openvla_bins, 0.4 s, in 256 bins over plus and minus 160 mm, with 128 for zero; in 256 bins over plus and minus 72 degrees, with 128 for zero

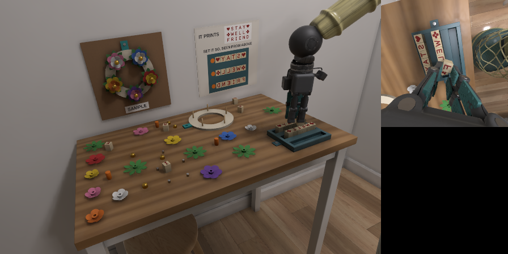R 343 -38 786, 8 88 47, -10 47 -88, 19. Base. Camera 1235, -9 -88 -46

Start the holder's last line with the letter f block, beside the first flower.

178 132 123 124 94 110 25 128 128 128
